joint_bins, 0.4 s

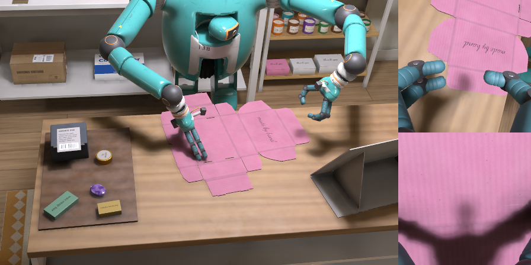R joints 75 50 -68 81 98 -68 33, 525 -120 0, -2 38 -92, 99 14 3, 126, tips 0 -102 125, 12 102 129, -12 101 129. L joints 84 67 -68 68 126 -80 36, 557 257 145, -1 -56 -83, -94 -27 20, 47, tips 0 33 129, 12 -32 130, -12 -32 130. Torso joints 476. Base. Camera 1993 -356 1373, -73 12 -67, 13 99 5

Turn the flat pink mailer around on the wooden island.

144 98 121 81 136 103 59 255 128 128 128 128 128 128 128 128 128 127 127 128 127 128 128 127 95 128 128 128 128 128 128 128 128 128 129 128 128 128
